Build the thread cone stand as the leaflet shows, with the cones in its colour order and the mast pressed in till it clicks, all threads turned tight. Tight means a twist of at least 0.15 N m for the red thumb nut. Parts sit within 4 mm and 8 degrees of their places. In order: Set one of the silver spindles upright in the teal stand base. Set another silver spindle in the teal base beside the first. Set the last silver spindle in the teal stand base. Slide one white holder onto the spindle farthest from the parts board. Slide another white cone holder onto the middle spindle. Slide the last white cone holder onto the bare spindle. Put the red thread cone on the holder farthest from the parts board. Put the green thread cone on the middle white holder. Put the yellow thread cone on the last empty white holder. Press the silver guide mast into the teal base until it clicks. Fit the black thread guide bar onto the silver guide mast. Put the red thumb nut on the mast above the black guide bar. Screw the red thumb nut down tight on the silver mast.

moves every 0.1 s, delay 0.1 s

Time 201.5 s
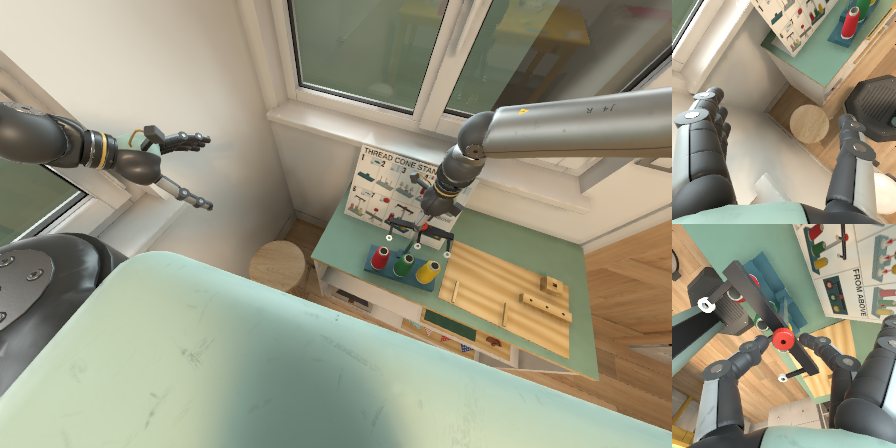C560 R567638335501600500575500566035t500473645i523602629m500525647r477603629e604521288 L425590338552574541520536409126t500576645i523426647m500426647r477426647e362539237

R501500498500500501500
hold
hold
R500499499t500503500m500498500
R499499499500502500500t500506500m500494500
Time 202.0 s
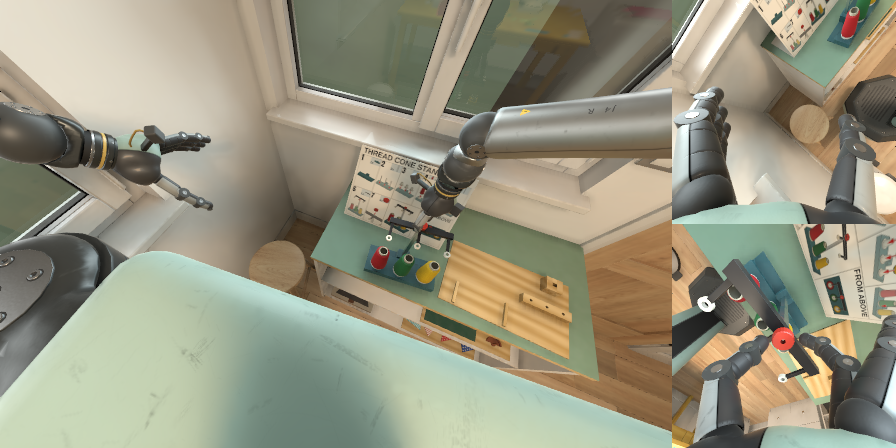C560 R566638335500600500575501566035t500473645i523602629m500525647r477603629e604522288 L425590338552575541520536409126t500576645i523426647m500426647r477426647e362539237

hold
R501500499501506500500t500506500m500494500
R501499499501524500500t500506500m500494500
R501499498500543500500t500502499m500498499
R501500498499552500500t500505498i500498502m500493497r500497502
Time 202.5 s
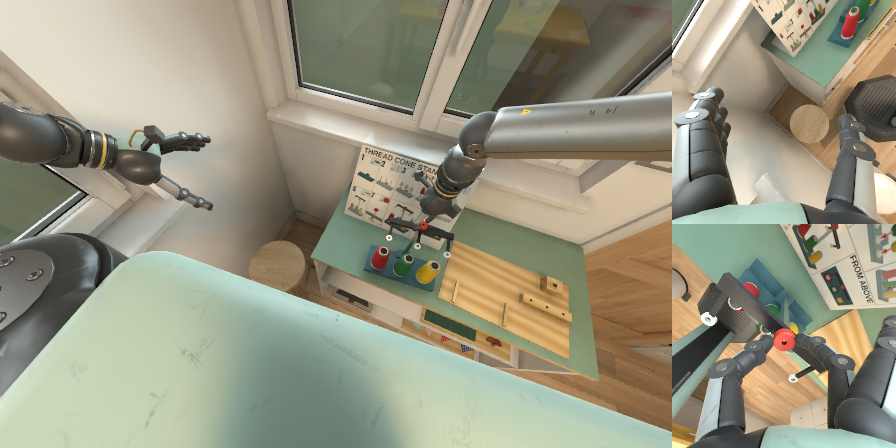C560 R566638335500600500590500545024t500479646i523602629m500520648r477603629e605523287 L425590338552574541520536409126t500576645i523426647m500426647r477426647e362539237

R501500499499554500500t500506497i500494505m500489495r500495505
R501499499500554499500m500489496r500494505
R500499498500554499500i500494505m500489497r500494505
R499499498500553500500i500494505m500490497r500494505
R499498498500553500500i500494505r500493505
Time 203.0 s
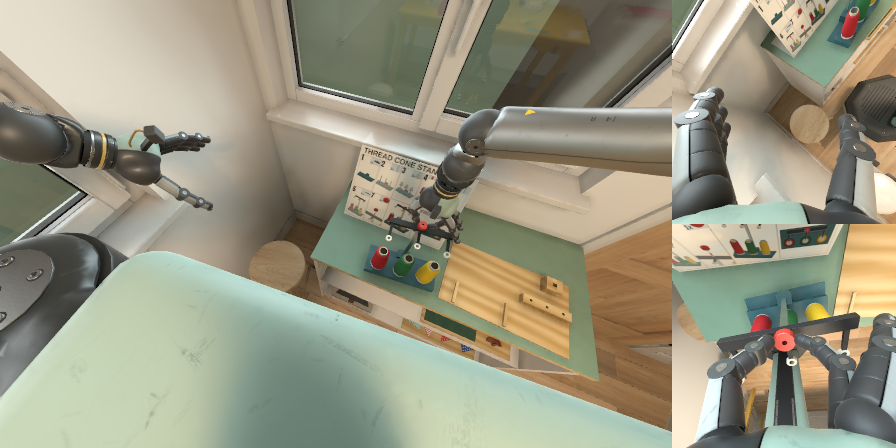C560 R566638335500600500579500438023t500480645i523596635m500520647r477596635e610532286 L425590338552575541520536409126t500576645i523426647m500426647r477426647e362539237

R499498499500553500500t500505499i500493505r500493505e502508500
R499499499500553500500i500496503r500494504
R499499499500553500500r500494504
R498498500500553500500e501504500
R498499500500554500500e499500501
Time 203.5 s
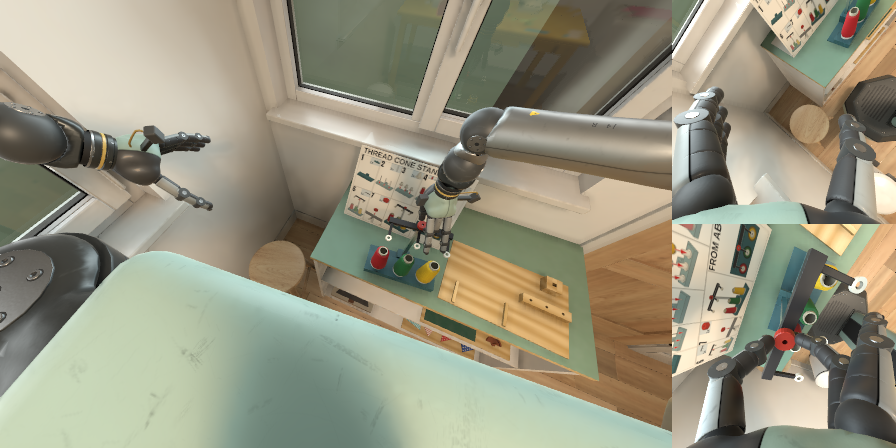C560 R567638334500600499500499400023t500480645i523590639m500520647r477587641e612537286 L424590338552574541520536409126t500576645i523426647m500426647r477426647e362539237

R498498500500553500500
R498498501501553500500e499501501
R499499501501553500500e500498500
R499499501500553500500e497498502
R500499501500554500500e499500501
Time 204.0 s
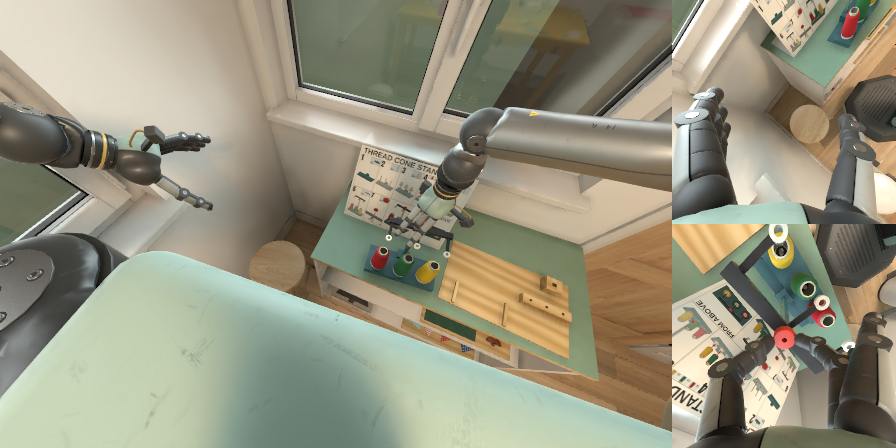C560 R566638334500600500415500448022t500480645i523590639m500520647r477585642e612537286 L424590338552574541520536409126t500576645i523426647m500426647r477426647e362539237

R500499501500553500500e499500501
R500499501500553500500e500496500
R500499501501553500500
R500499501501553500500e500501500
R500499500500554500500e500497500
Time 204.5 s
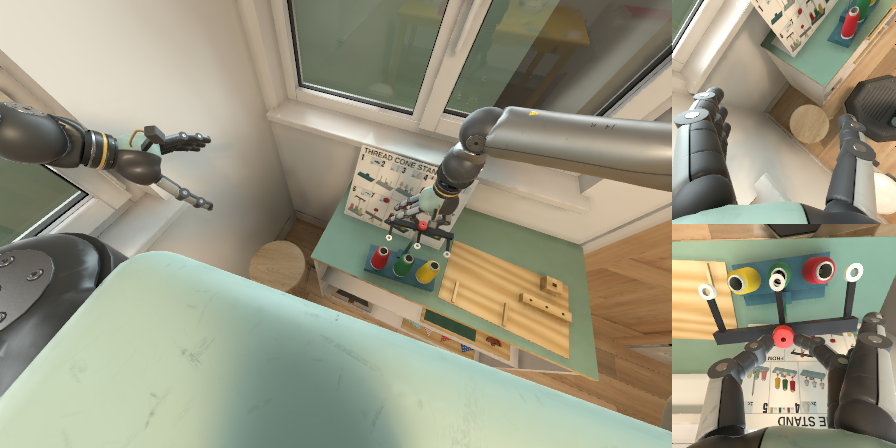C560 R566638334500600500411501545022t500479645i523590639m500518646r477585642e612538286 L425590338552574541520536409126t500576645i523426647m500426647r477426647e362539237

R500499500500553500500e499501501
R501499500500554500500e500499500
R501500500500553500500
R500499500500553500500e501507500
R501499500501550500500
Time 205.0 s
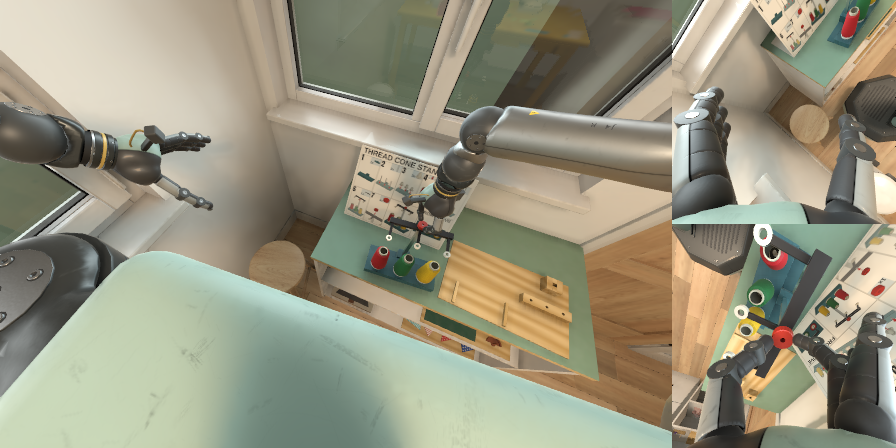C560 R566638335500600499491501600022t500478645i523590639m500518646r477585642e612538286 L425590338552574541520536409126t500576645i523426647m500426647r477426647e362539237

R501500500501530500500t500508497m500494498
R500499499500510500500t500507497i500501499r500501499
hold
R500500500
Rt500505499m500496499
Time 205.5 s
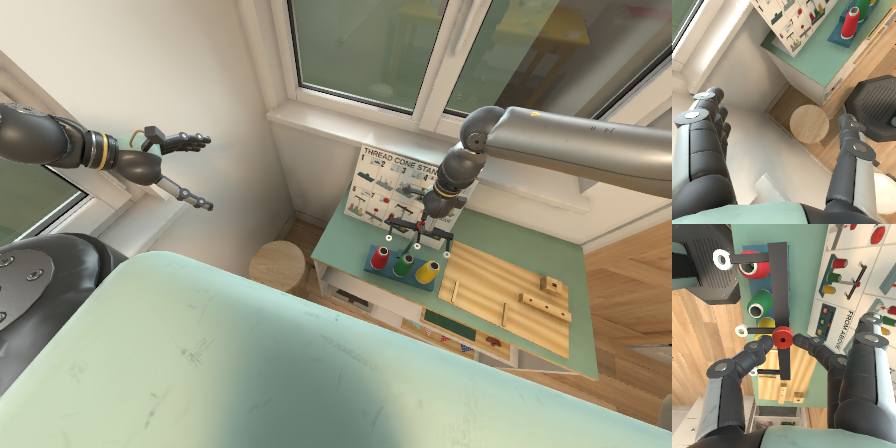C560 R566638335500600499528501596021t500478645i523588641m500518646r477586641e613541286 L425590338552574541520536409126t500576645i523426647m500426647r477426647e362539237

R500499499501499500500t500502500i500502499m500499500r500499500
R500499499501494500500t500500501m500501500
R500500499500476500500t500499500
R500500499500458500500m500501500e496489502
R501500499500449500500t500499499m500501500
